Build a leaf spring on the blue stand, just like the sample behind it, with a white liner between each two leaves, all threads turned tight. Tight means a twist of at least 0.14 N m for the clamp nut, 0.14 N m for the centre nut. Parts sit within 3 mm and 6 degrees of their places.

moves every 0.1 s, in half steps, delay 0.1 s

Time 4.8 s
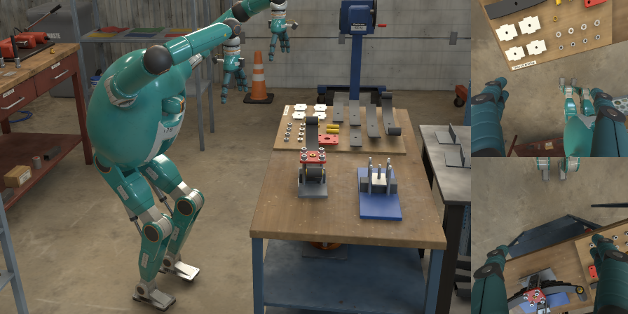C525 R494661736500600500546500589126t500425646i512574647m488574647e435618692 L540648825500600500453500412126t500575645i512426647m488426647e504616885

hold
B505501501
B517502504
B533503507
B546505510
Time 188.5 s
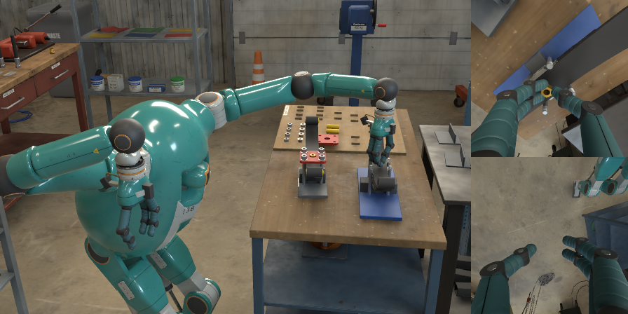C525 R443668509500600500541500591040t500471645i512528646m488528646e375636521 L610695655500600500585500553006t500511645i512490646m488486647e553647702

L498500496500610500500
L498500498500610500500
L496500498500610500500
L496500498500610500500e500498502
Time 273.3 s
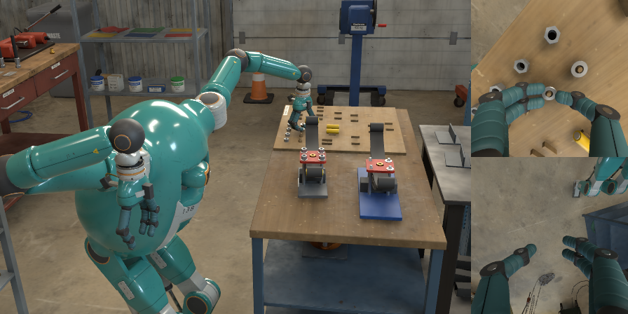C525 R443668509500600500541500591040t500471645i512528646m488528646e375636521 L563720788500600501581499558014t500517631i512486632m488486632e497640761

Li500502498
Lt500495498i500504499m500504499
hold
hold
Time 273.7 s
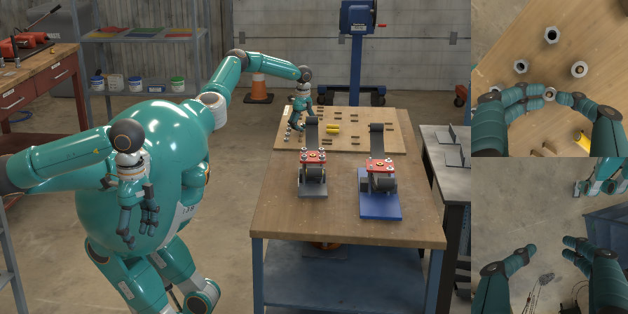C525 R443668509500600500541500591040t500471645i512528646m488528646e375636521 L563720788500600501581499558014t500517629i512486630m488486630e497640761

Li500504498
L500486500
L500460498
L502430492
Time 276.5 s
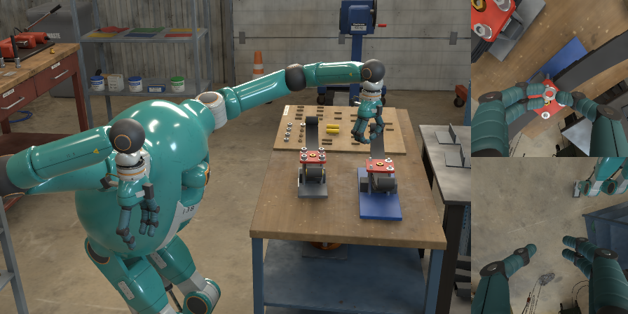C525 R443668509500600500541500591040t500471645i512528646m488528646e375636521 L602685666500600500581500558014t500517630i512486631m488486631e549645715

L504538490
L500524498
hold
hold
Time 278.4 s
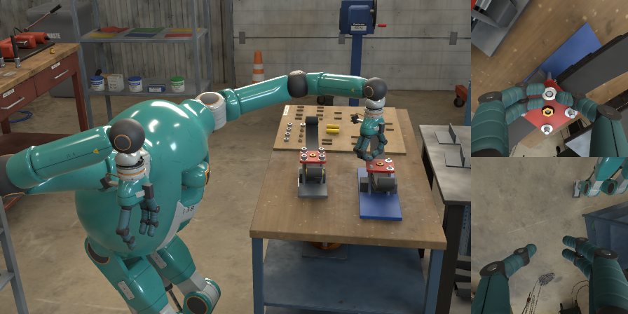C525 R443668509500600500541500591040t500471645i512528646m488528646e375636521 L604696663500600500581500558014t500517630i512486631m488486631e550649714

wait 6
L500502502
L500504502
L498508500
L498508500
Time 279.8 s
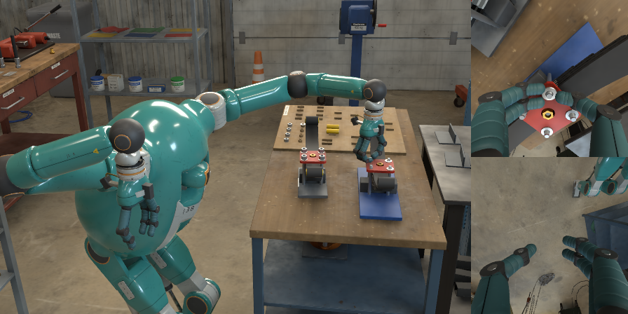C525 R443668509500600500541500591040t500471645i512528646m488528646e375636521 L604698663500600500581500558014t500517630i512486631m488486631e550650714

hold
L500500500
hold
hold
hold
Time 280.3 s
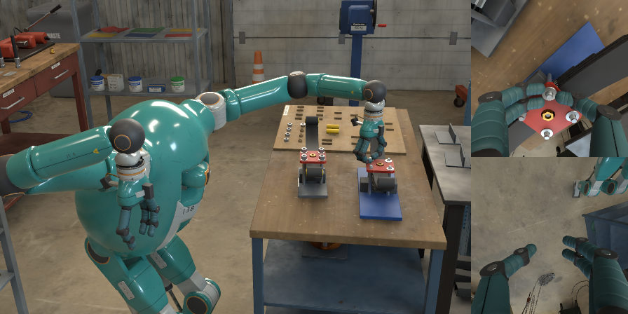C525 R443668509500600500541500591040t500471645i512528646m488528646e375636521 L604699663500600500581500558014t500517630i512486631m488486631e550650714

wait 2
Lt500497499i500503499
Lt500499499i500501499m500501499
Lt500501500i500499500m500499500
Lt500502500i500497500m500497500
Lt500504500i500496500m500496500
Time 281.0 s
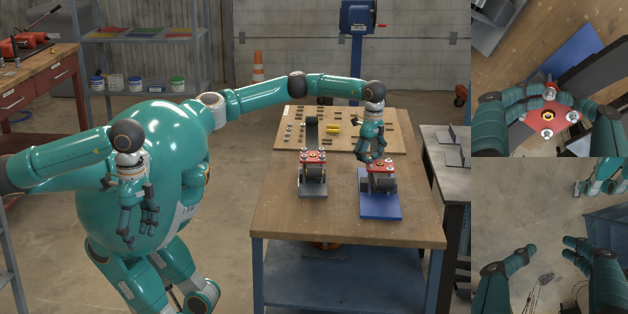C525 R443668509500600500541500591040t500471645i512528646m488528646e375636521 L604699663500600500581500558014t500517630i512486631m488486631e550650714

Lt500503500i500496500m500496500
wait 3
Lt500499500
hold
hold
L500474504
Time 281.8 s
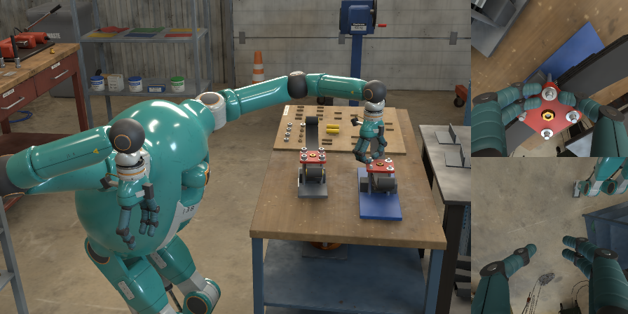C525 R443668509500600500541500591040t500471645i512528646m488528646e375636521 L604699663500600500581500558022t500520630i512481631m488481631e550650714

L498448512
L488434540
L480432570
L474438594
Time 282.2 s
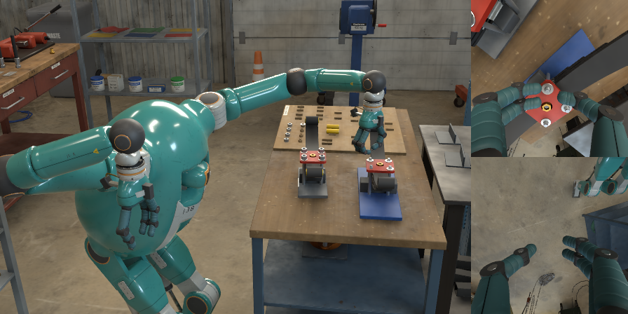C525 R443668509500600500541500591040t500471645i512528646m488528646e375636521 L603690667500600500581500558021t500520630i512481631m488481631e549647717

L470450606500500502500
L469460614
L469466614
L469470616
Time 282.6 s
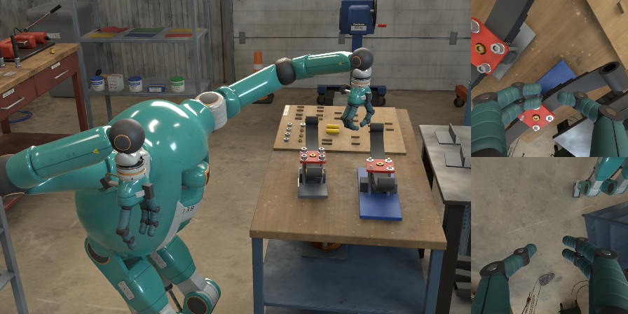C525 R443668509500600500541500591040t500471645i512528646m488528646e375636521 L596678690500600500581500558021t500520630i512481631m488481631e539642732

L467476618
L467480618
L467484618
L467490620
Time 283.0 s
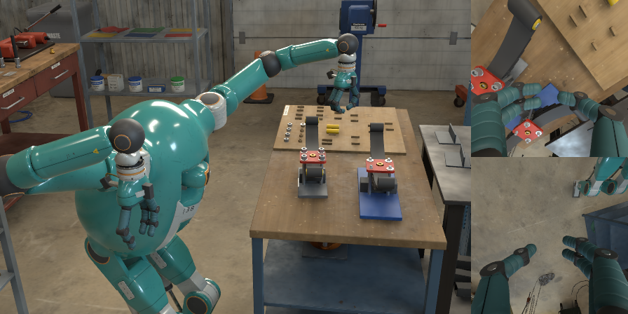C525 R443668509500600500541500591040t500471645i512528646m488528646e375636521 L589673715500600500582500558021t500520630i512481631m488481631e525638745

L467494620
L465498620
L465504620e450496526
L467508620e456498520
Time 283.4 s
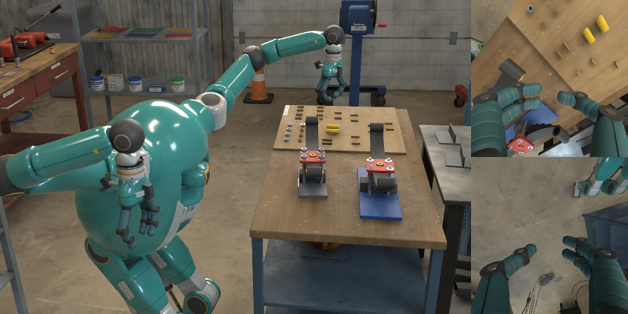C525 R443668509500600500541500591040t500471645i512528646m488528646e375636521 L582671741500600499582500558021t500520630i512481631m488481631e512635753

L467514618502500500500
L465522618
L467530616
L467540612
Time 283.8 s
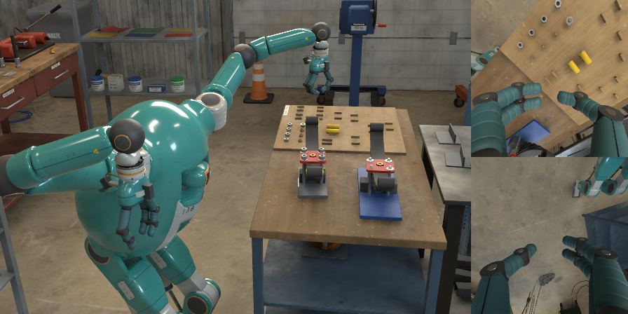C525 R443668509500600500541500591040t500471645i512528646m488528646e375636521 L574675767500600499582501558021t500520630i512481631m488481631e503634757

L468550608
L470564598502500500500
L474576586e508520504
L480582568e510522504
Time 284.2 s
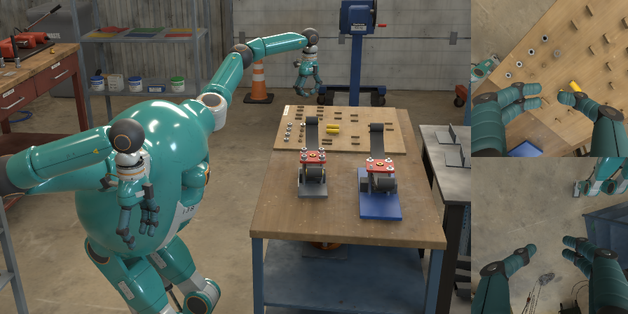C525 R443668509500600500541500591040t500471645i512528646m488528646e375636521 L567686790500600499582501558021t500520630i512481631m488481631e502635758

L486582548502500500500e512520502
L490574530
L496562514
L498544506502500500500
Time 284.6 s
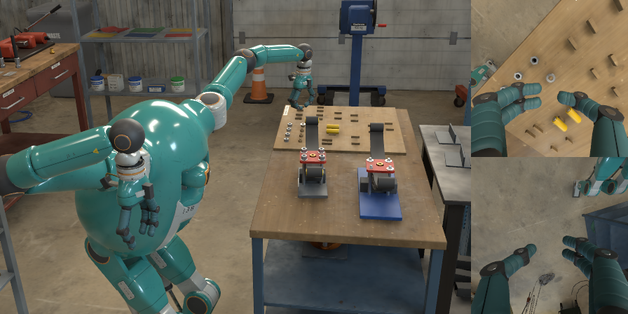C525 R443668509500600500541500591040t500471645i512528646m488528646e375636521 L564704802500600499581501558021t500520630i512481631m488481631e505640758

L498530504
L498514502
hold
hold
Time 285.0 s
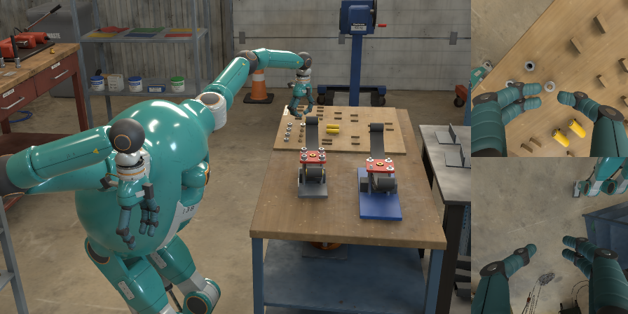C525 R443668509500600500541500591040t500471645i512528646m488528646e375636521 L564711803500600500581500558021t500520630i512481631m488481631e506641758

hold
hold
L506518496
L510534494
L508538494
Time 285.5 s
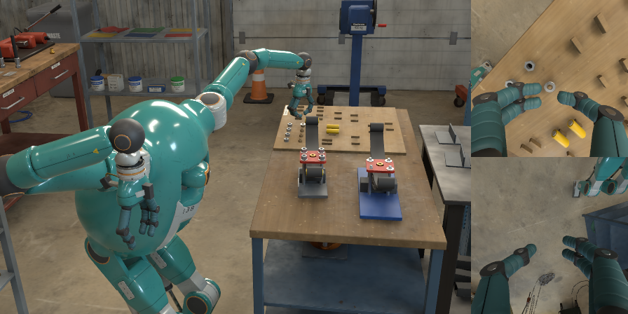C525 R443668509500600500541500591040t500471645i512528646m488528646e375636521 L564712802500600500581500558021t500520630i512481631m488481631e506641758

L504532498
L500524500
L500518500
L500510500
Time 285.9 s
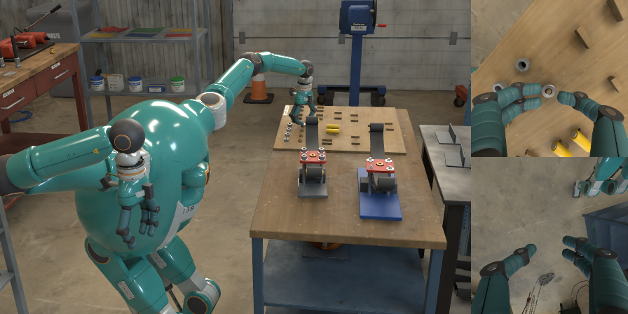C525 R443668509500600500541500591040t500471645i512528646m488528646e375636521 L565719802499600500581501558021t500520630i512481631m488481631e509642757

hold
hold
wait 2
Lt500495500i500506500m500506500
hold
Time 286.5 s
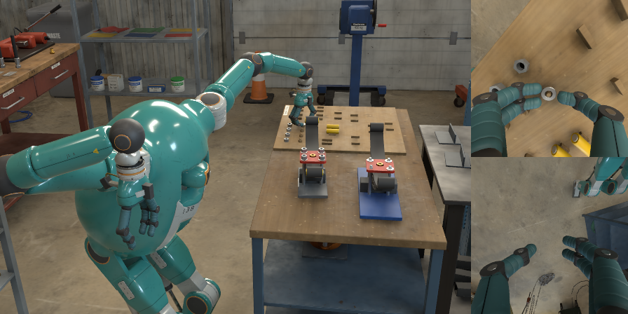C525 R443668509500600500541500591040t500471645i512528646m488528646e375636521 L565721802500600500581500558021t500519630i512481631m488481631e510642756

hold
Lt500499499m500503499
Li500502498m500502498
Lt500497497i500503497m500504497
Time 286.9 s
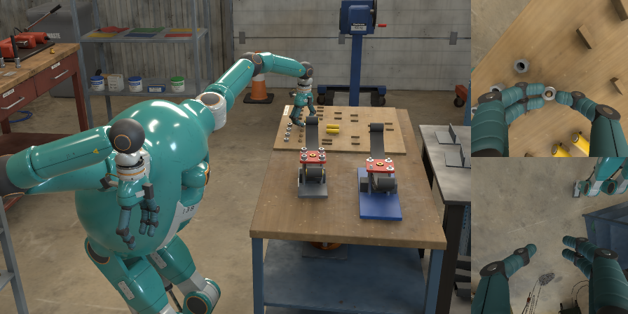C525 R443668509500600500541500591040t500471645i512528646m488528646e375636521 L565721802500600500581500558014t500517630i512486632m488486632e510642756

Li500503498
Lt500495497i500504498
Li500504499m500504499
hold
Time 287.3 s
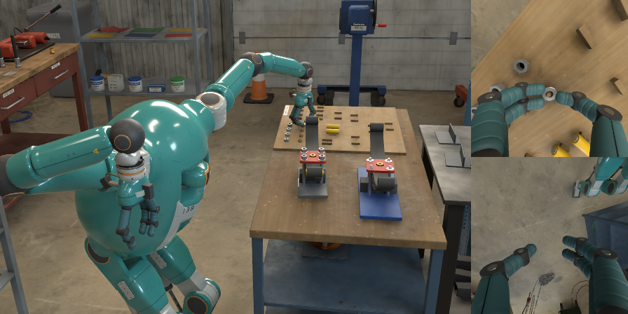C525 R443668509500600500541500591040t500471645i512528646m488528646e375636521 L565721802500600500581500558014t500517630i512486630m488486631e510642756

hold
L500474498500502500500
L502444496500504500500
L504418486500510500500
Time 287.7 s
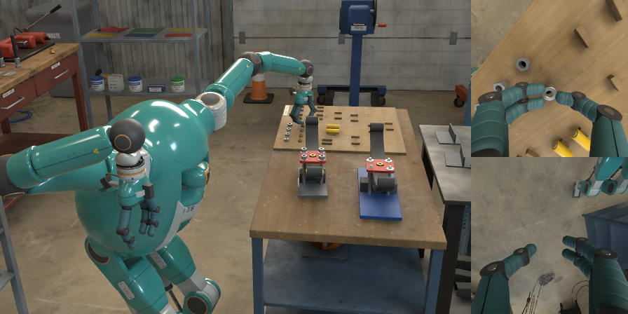C525 R443668509500600500541500591040t500471645i512528646m488528646e375636521 L565717801500600500582500557014t500517630i512486631m488486631e509642757

L506402470500518500500
L510398448500524500500
L516404430498526500500
L522414412498526500500
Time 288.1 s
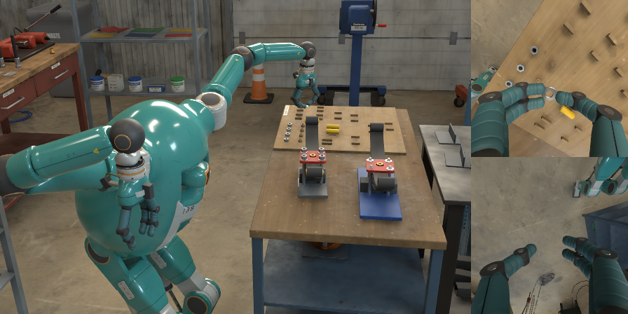C525 R443668509500600500541500591040t500471645i512528646m488528646e375636521 L567695793500600501589499545014t500517630i512486631m488486631e502637758

L526426400498526502500
L528440392498526502500e506496496
L527450388498526500500e514506498
L527458382498526500500
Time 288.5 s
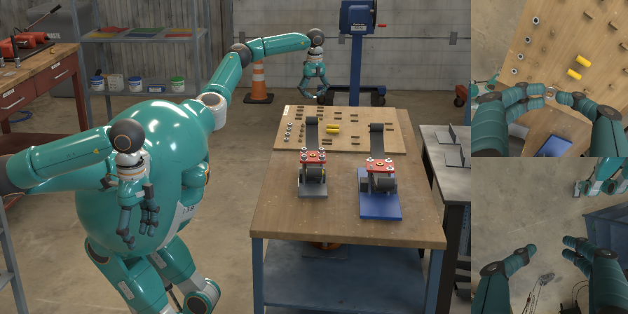C525 R443668509500600500541500591040t500471645i512528646m488528646e375636521 L572680771500600501596500526014t500517630i512486631m488486631e500634758

L527464382498526502500
L529472380498526502500
L529478378498526500500
L529484376498526500500
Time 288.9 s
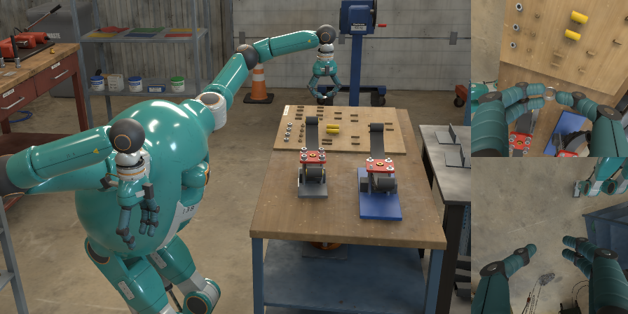C525 R443668509500600500541500591040t500471645i512528646m488528646e375636521 L578672746500600501600500507014t500517630i512486631m488486631e506635756

L529486376498526500500
L529492376498526500500
L529496376500526500500
L527502376500526502500
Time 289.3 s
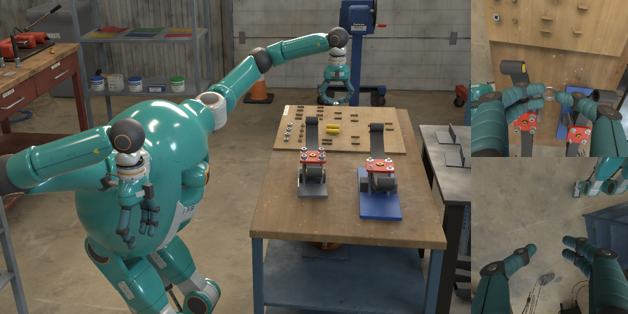C525 R443668509500600500541500591040t500471645i512528646m488528646e375636521 L584670719500600501599500487014t500517630i512486631m488486631e519637749

L527506378498526500500
L527510378498526500500e562504438
L527514378500526500500
L529520378500526500500
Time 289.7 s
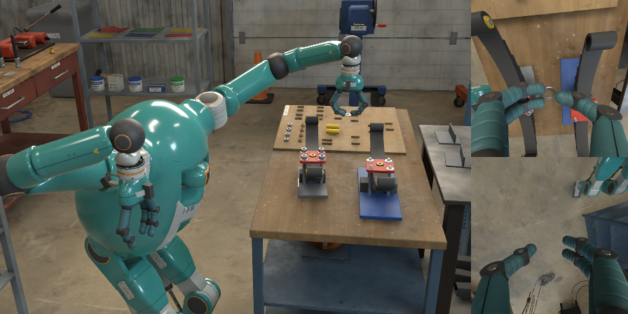C525 R443668509500600500541500591040t500471645i512528646m488528646e375636521 L590671692500600501595500467014t500517630i512486631m488486631e534639737

L529528380498526500500
L527534384498526500500
L525542388500524498500
L522550402500522498500
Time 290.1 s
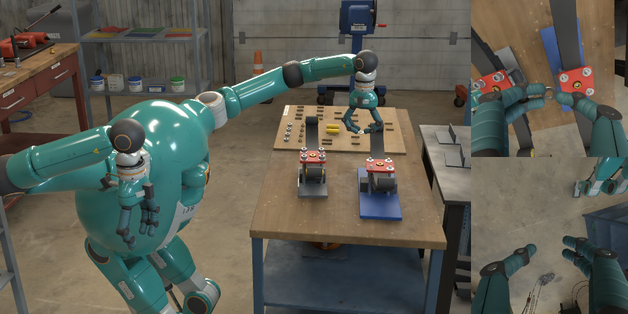C525 R443668509500600500541500591040t500471645i512528646m488528646e375636521 L597677666499600500586501450014t500517630i512486631m488486631e547642719

L518556418500522498500
L514558444500518498500
L508554466500512500500
L504542484498506500500
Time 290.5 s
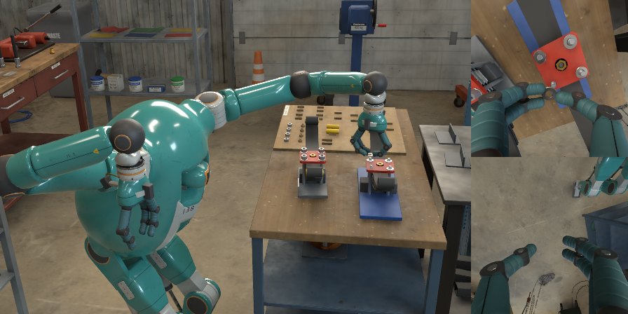C525 R443668509500600500541500591040t500471645i512528646m488528646e375636521 L600689650500600501578501438014t500517630i512486631m488486631e553647705

L500530494
L500516500
hold
hold
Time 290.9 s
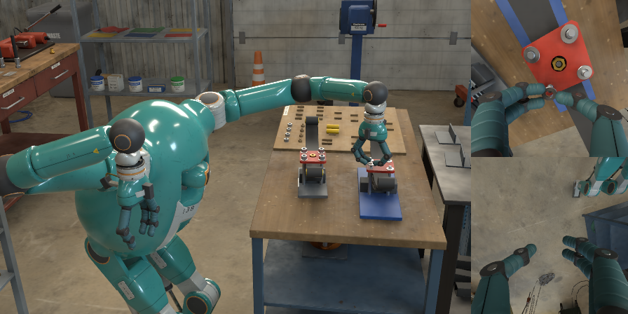C525 R443668509500600500541500591040t500471645i512528646m488528646e375636521 L601695649500600500577500436014t500517630i512486631m488486631e553650704

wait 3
L502500500
L504502500
L502504500
L500508500
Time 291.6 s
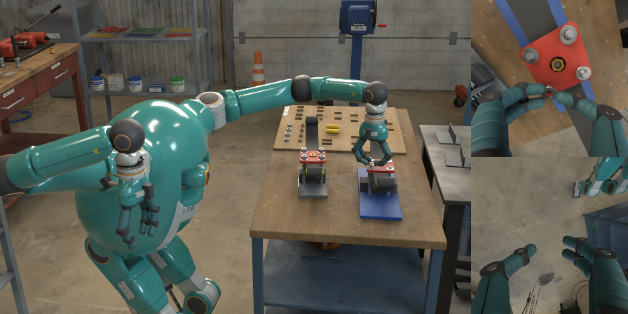C525 R443668509500600500541500591040t500471645i512528646m488528646e375636521 L601695648500600500577500436014t500517630i512486631m488486631e553650704

L500508502
L500508502
L500510502
L500510500
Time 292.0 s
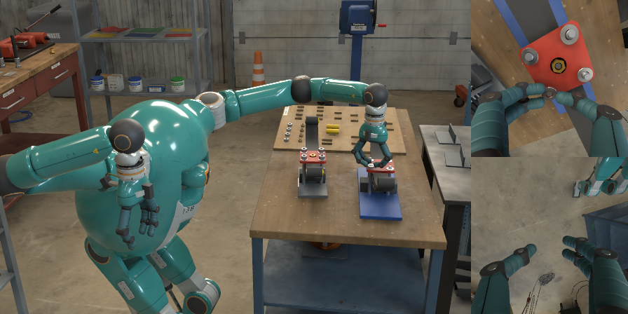C525 R443668509500600500541500591040t500471645i512528646m488528646e375636521 L601697649500600500577500436014t500517630i512486631m488486631e553651704

L500508500
L500508500
L500508500
hold
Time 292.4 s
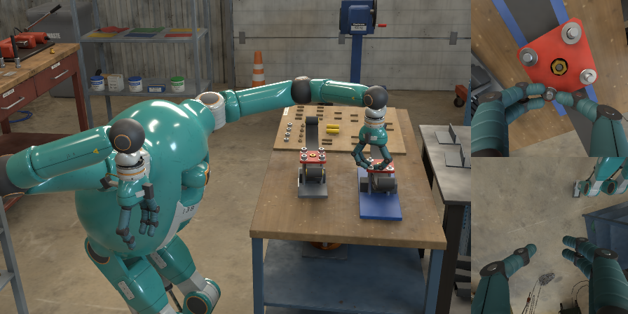C525 R443668509500600500541500591040t500471645i512528646m488528646e375636521 L601699649500600500577500436014t500517629i512486631m488486631e553652705

L500500500
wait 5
Lt500497499i500502499m500503498
Lt500499500i500501500m500501500
Lt500501500i500499500m500499500
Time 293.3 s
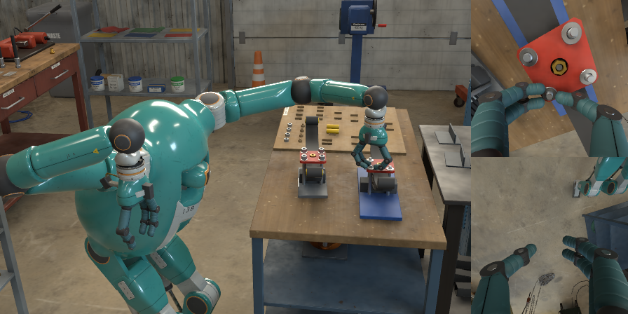C525 R443668509500600500541500591040t500471645i512528646m488528646e375636521 L601699649500600500577500436014t500517630i512486631m488486631e553652705

Lt500503500i500497500m500497500
Lt500504500i500496500m500496500
Lt500502500
hold
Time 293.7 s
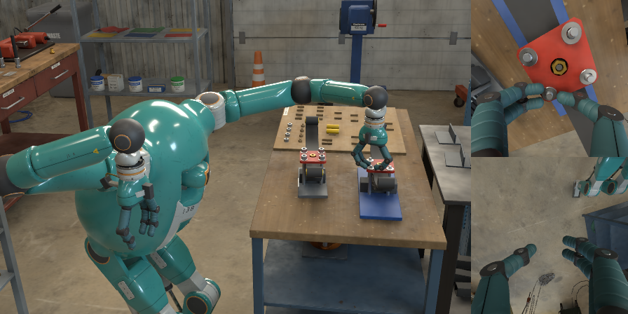C525 R443668509500600500541500591040t500471645i512528646m488528646e375636521 L601699649500600500577500436019t500519630i512484631m488484631e553652705

hold
Li500499500
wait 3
L500486498
L500472498
L500470500i500499500m500499500
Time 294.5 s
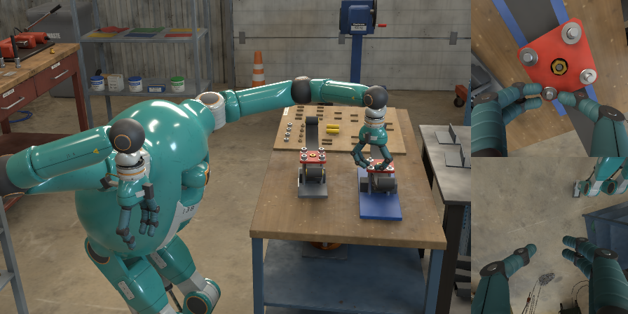C525 R443668509500600500541500591040t500471645i512528646m488528646e375636521 L601698649500600500577500436021t500520630i512482631m488482631e553651704

L500480500
L500490500
L500496500i500500499m500500499
hold
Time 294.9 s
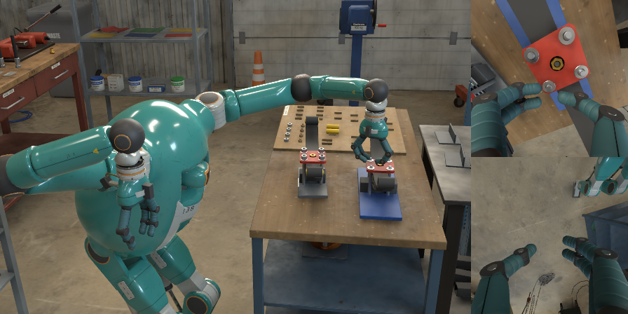C525 R443668509500600500541500591040t500471645i512528646m488528646e375636521 L601693648500600500577500436022t500520630i512481631m488481631e553650704

hold
Li500500501
Lt500506506i500494506m500494506
Lt500520514i500477515m500477515
Lt500541517i500458516m500457517
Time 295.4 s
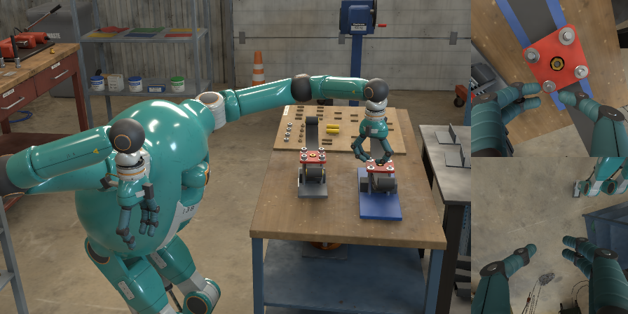C525 R443668509500600500541500591040t500471645i512528646m488528646e375636521 L601693649500600500577500436029t500523633i512478635m488478634e553649704

Lt500546510i500454509m500453509
Lt500531502i500468501
Lt500517497i500484498m500484497
hold
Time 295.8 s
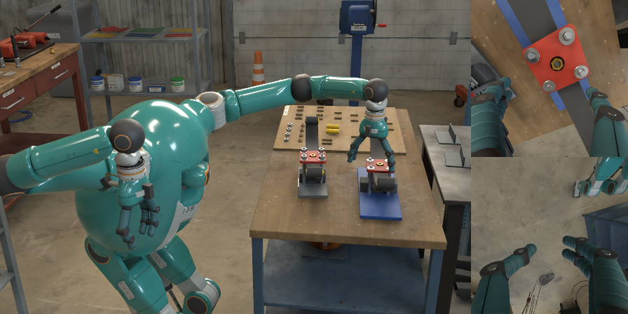C525 R443668509500600500541500591040t500471645i512528646m488528646e375636521 L601693649500600500577500436124t500570647i512429647m488429648e553649704

Lm500498499
L498498504t500496500i500504500m500504500
L492484520500496500500t500487500i500512500m500513500
L484468540500490500500i500511500m500512500
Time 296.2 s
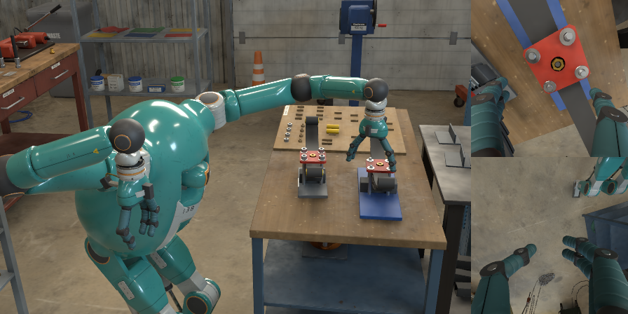C525 R443668509500600500541500591040t500471645i512528646m488528646e375636521 L601692649500600500577500437126t500572646i512429647m488429647e553649704

L476454568500486500500t500490499i500510499m500511499
L468452592500484500500t500494500i500511500m500511500
L462452606500480500500t500495500i500511500m500512500
L458454610500480502500t500495500i500512500m500513500
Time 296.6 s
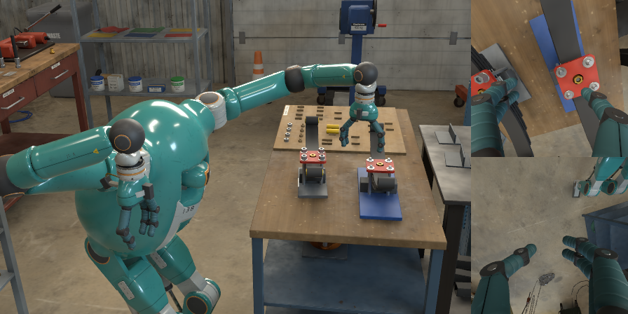C525 R443668509500600500541500591040t500471645i512528646m488528646e375636521 L595683666501600500584499446097t500559646i512444647m488445646e548645717

L459456612500480502500t500494500i500511500m500512500
L459460614500480502500t500493500i500511500m500512500
L459464616500480502500t500492500i500512500m500512500
L459466616500480500500t500491500i500512500m500512500
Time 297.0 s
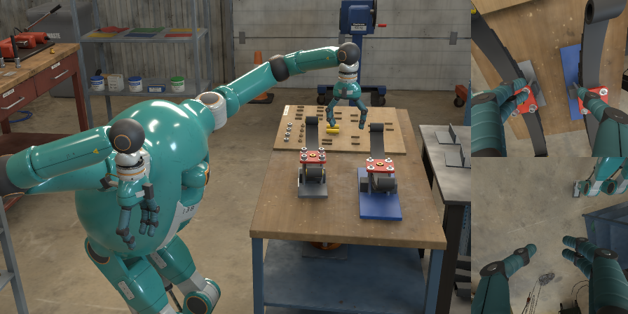C525 R443668509500600500541500591040t500471645i512528646m488528646e375636521 L586674691501600500591499459076t500551646i512458647m488460647e535640736

L457470618500478500500t500491500i500512500m500512500
L457472618502478502500t500491500i500512500m500512500
L457476618502480502500t500490500i500512500m500511500
L457482620500480500500t500488500i500506500m500505500
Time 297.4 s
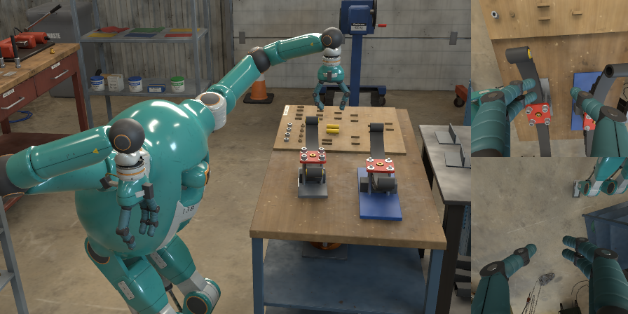C525 R443668509500600500541500591040t500471645i512528646m488528646e375636521 L576667716500600500597500474051t500540646i512472647m488474647e518636750

L457488622500480500500t500488500i500506500m500504500e422492534
L457494622500480502500t500487500e426490526
L457502620500480502500t500497499i500504499m500504499e424474516
L455506622502480500500t500489496i500510497m500509497e426470508
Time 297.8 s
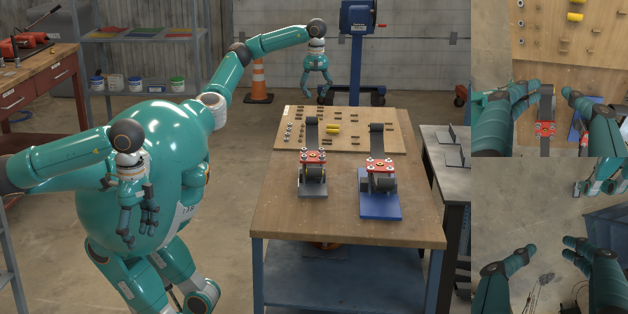C525 R443667509500600500541500591040t500471645i512528646m488528646e375636521 L567665743500600499599500489030t500526646i512479647m488479647e500633757

L455516620502480500500t500497499i500502499m500501499
L457526616502478500500t500490498i500505499m500505499
L461544612502478500500t500501502i500495502m500495502
L462560606502480500500
